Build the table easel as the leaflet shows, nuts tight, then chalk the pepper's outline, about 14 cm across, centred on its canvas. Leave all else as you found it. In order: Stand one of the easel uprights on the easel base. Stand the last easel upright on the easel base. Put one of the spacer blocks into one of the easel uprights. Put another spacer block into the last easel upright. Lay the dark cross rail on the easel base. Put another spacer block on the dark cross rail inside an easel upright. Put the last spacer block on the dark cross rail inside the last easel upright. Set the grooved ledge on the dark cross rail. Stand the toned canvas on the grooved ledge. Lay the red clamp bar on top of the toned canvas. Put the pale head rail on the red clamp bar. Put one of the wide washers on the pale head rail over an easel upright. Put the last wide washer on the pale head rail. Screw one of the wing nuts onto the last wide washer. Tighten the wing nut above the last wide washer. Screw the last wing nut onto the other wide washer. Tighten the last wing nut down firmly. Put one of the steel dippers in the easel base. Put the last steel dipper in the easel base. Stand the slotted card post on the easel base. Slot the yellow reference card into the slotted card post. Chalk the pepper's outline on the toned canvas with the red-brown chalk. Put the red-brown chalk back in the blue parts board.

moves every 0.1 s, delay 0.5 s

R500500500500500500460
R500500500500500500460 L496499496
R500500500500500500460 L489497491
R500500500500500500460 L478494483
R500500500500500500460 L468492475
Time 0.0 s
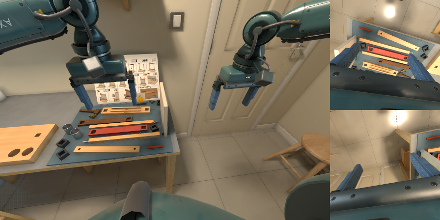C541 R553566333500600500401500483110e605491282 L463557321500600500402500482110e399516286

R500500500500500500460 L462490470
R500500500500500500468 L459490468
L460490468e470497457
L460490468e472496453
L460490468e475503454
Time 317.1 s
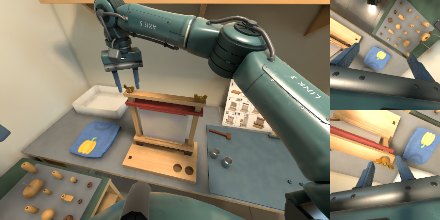C541 R467560349501600502416502445049e535519318 L415545282500600499402500482110e368523235

R500500500500501500460
R500500500500501500460
R500500500500500500460
R500500500500500500462
hold
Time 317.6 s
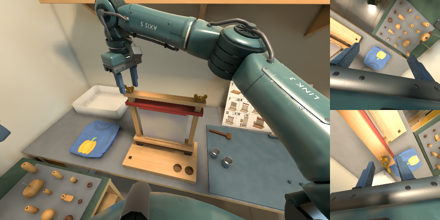C541 R467560349501600502444502417049e535519318 L415545282500600499402500482110e368523235

hold
hold
hold
R500500500500504500500
R500500500500523500500
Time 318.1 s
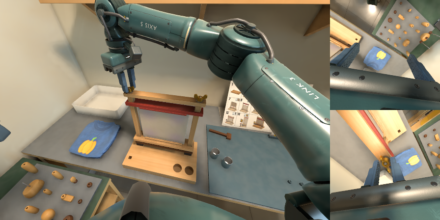C541 R467560349501600502444502417017e535519318 L415545282500600499402500482110e368523235

R500500500500543500500
R500500500500553500500
R500500500500555500500e498494499
R500500500500556500500
R499500500500556500500
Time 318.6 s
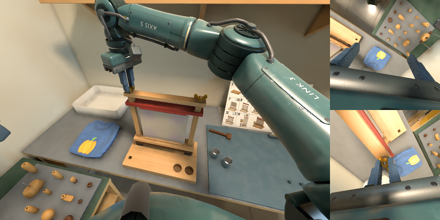C541 R467560349501600502438502421015e535519318 L415545282500600499402500482110e368523235

R499500500500557500500
R499500500500556500500
R500500500501556500500
R500500500501556500500
R500500500500556500500
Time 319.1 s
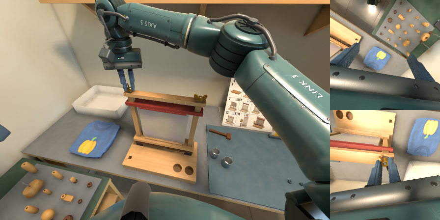C541 R468560349501600501400501498015e535517318 L415545282500600499402500482110e368523235

R499500501500556500500
R499500500500555500500
R499500500500556500500e501492496
R499500500501556500500
R499500500501556500500
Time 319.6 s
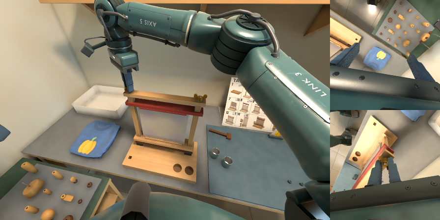C541 R468560349501600502448499585015e535515317 L415545282500600499402500482110e368523235

R500500501501556500500
R500500501500556501500
R499500500500556500500
R499500500500556500500
R499500500500556500500
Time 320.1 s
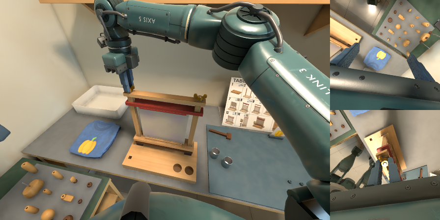C541 R467560349501600501547498588015e535512316 L415545282500600499402500482110e368523235

R500500500501556500500
R499500500501556500500
R499500500500556500500
R499500500500557500500
R499500500500556501500
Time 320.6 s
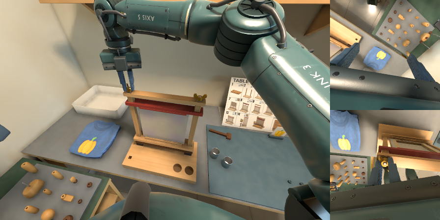C541 R467560349501600501600499505015e534510315 L415545282500600499402500482110e368523235

R499500500500556501500
R499500500500552500534
R499499500500533500500e498493495
R500499500500512500500
hold
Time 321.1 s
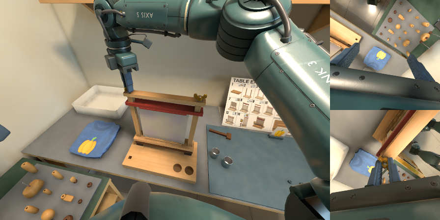C541 R467560349501600502545501411015e534506313 L415545282500600499402500482110e368523235

R501501500500500500500
hold
R500500500500496500500
R500500500500479500500
R500500500500460500500
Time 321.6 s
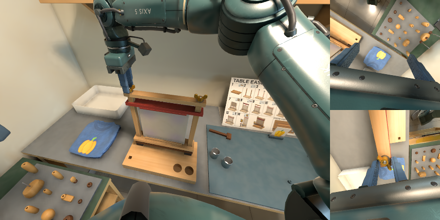C541 R467560349501600502487502401035e533504312 L415545282500600499402500482110e368523235

R500500500500450500500
R501500501500448500500
R501500501500449500500
R500500500500449500500
R500500500500448500500
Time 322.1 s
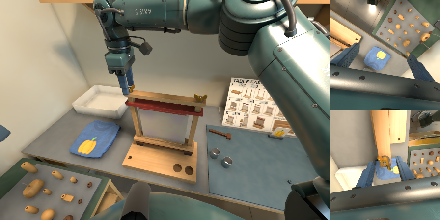C541 R467560349501600502507502400049e533505312 L415545282500600499402500482110e368523235

R500501500500448500500
R500500500500448500500
R500500500500449500500
R500500500500449500500
R500500500500449500500
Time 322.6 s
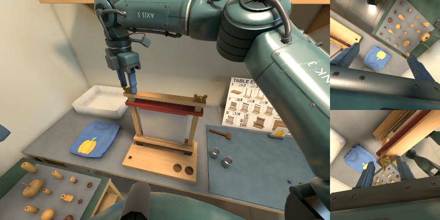C541 R467560349501600502581500441049e534508314 L415545282500600499402500482110e368523235

R500500500500448500500
R500500500500448500500
R501500500500449500500
R501501500500449500500e501501501
R500501501500448500500
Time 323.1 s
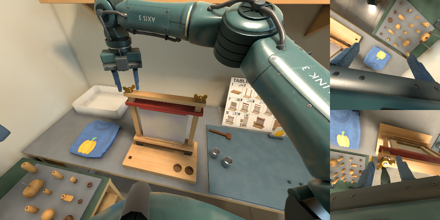C541 R467560349501600501595499532049e535511316 L415545282500600499402500482110e368523235

R500500500500448500500
R500500500500448500500
R500500500500452500500
R500500500500470500500
hold
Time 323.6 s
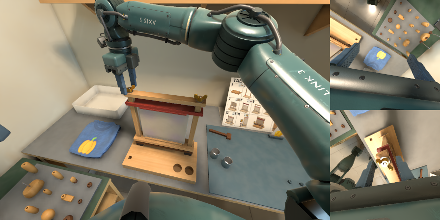C541 R468560349501600501528498596049e535514317 L415545282500600499402500482110e368523235

hold
R500500500500500500500
hold
R500500500500500500460
R500500500500500500460
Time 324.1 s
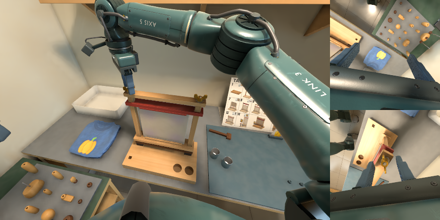C541 R467560349501600502447499585049e535516317 L415545282500600499402500482110e368523235

R500500500500500500460
R500500500500500500460
hold
hold
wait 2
R500500500500504500500
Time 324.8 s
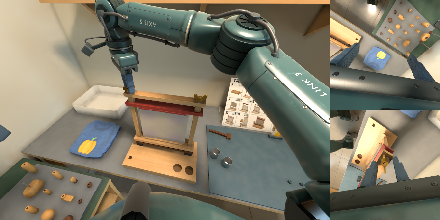C541 R467560349501600502446499584026e535516317 L415545282500600499402500482110e368523235

R500500500500520500500
R499500500500538500500
R499500500500547500500
R499500500500549500500
R500500500500549500500
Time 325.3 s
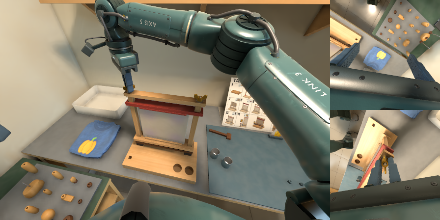C541 R468560349501600502446499584016e535516317 L415545282500600499402500482110e368523235

R500500500500550500500
R500500500500549501500
R499500500500549501500
R499500500500549500500e499492496
R499500500500546500533
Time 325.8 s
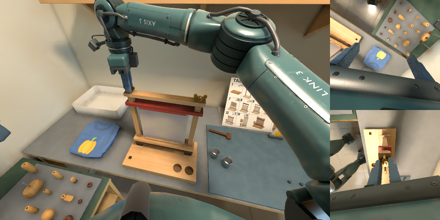C541 R467560349501600502509498600016e535514317 L415545282500600499402500482110e368523235

R499500500500529500500
hold
hold
hold
hold
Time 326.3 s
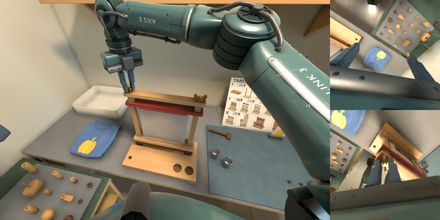C541 R467560349501600501584498554016e535512316 L415545282500600499402500482110e368523235

R500500500500496500500
R501500500500479500500
R501500500500460500500
R500500500500450500500
R500500500500448500500
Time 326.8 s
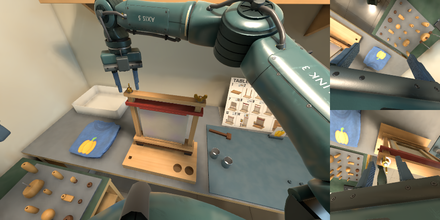C541 R467560349501600501595499531049e535511315 L415545282500600499402500482110e368523235

R500500500500448500500
R500500500500448500500
R500500500500448500500
R500500500500448500500
R500500500500448500500
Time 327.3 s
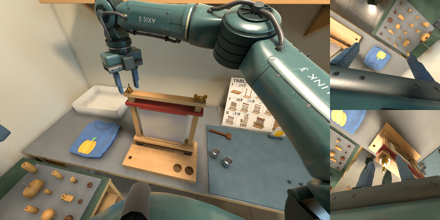C541 R467560349501600501562498579049e535513316 L415545282500600499402500482110e368523235

R500501500500448500500
R500500501500448500500
R500500500500448500500
R500500500500449500500
R501500500500452499500
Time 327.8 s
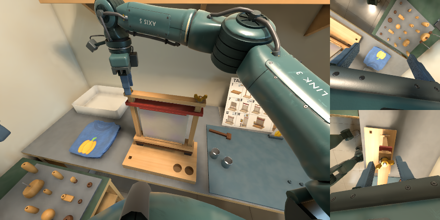C541 R467560349501600502479498598049e535515317 L415545282500600499402500482110e368523235

R500500500500470499500
R499500500500489500500
R500500500
hold
R500500500500500500460
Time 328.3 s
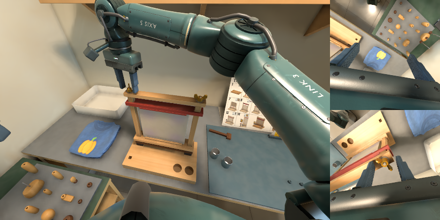C541 R467560349501600502405500530049e535518318 L415545282500600499402500482110e368523235

R500500500500500500460
R500500500500500500460
R500500500500500500463
hold
hold
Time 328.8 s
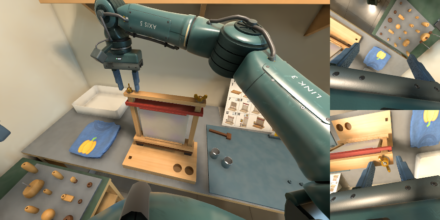C541 R467560349501600502401501512049e535518318 L415545282500600499402500482110e368523235

hold
hold
R500500500500504500500
R500500500500521500500
R500500500500540500500
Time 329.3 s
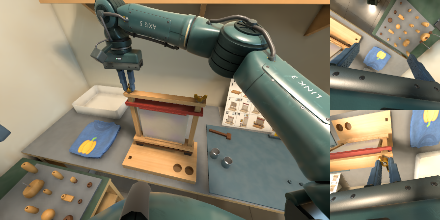C541 R467560349501600502401501512016e535518318 L415545282500600499402500482110e368523235

R500500500500549500500e500494498
R500500500500551500500
R499500500500551500500
R499500500500548500500
R500500501501532500500
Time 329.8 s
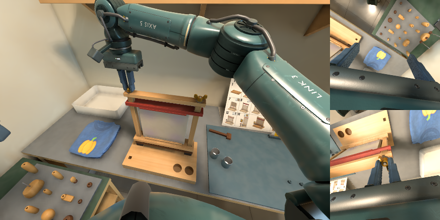C541 R467560349501600502405500533015e535518318 L415545282500600499402500482110e368523235

R500500501501514500500
hold
hold
hold
hold
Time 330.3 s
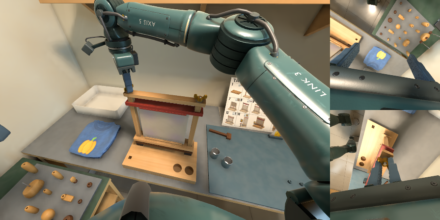C541 R467560349501600501462499593016e535515317 L415545282500600499402500482110e368523235

R500500501501527500500
R500500501501546500500
R500500501501536500500
hold
hold
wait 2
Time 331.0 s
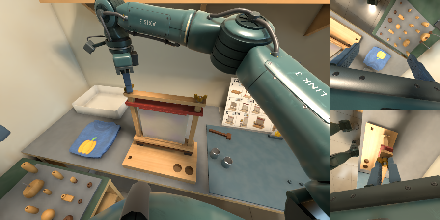C541 R467560349501600501478499598016e535515317 L415545282500600499402500482110e368523235

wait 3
R500500501500515500500
R500500501500522500500
R500500501501519500500
hold
hold
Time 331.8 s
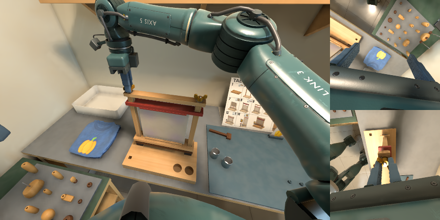C541 R468560349501600501505499600016e535514317 L415545282500600499402500482110e368523235

R500500501500504499519
R500500501500501499500
R500500500500501500500
R499500499500501500500
R499495499
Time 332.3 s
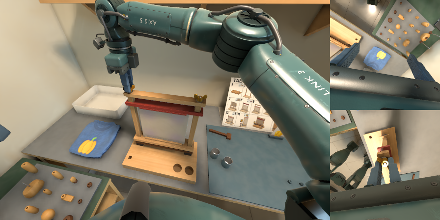C541 R467560349500600502520498598016e535514317 L415545282500600499402500482110e368523235

R499489500
R500486500
R500487499
R500492499
R500497500
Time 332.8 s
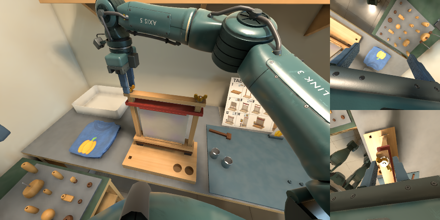C541 R468560349501600501520498598035e535514317 L415545282500600499402500482110e368523235

hold
hold
hold
hold
R500500499
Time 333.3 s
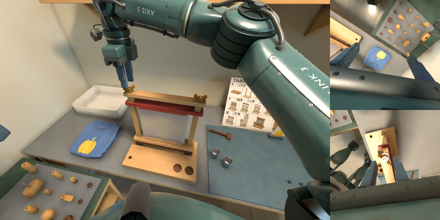C541 R467554349501600502521498598035e534512316 L415545282500600499402500482110e368523235

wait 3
R505495502500500500522
R512492505
R525500511500500501500
R538511517500500502500
R545517521501500503500
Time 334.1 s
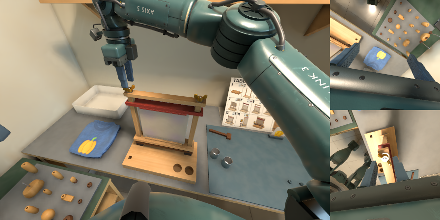C541 R467554349501600502520498598035e534512316 L415545282500600499402500482110e368523235

R545518521501500504500e547506506
R544518520501500504500e545508503
R545517519501500504500
R545519517501500504500
R546520515501500504500
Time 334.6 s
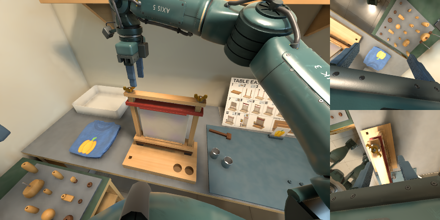C541 R478555354500600502520498598057e544512318 L415545282500600499402500482110e368523235

R545523510501500504500
R545525506501500504500
R543528500500500504500
R541529495500500504500
R539531489501500504500
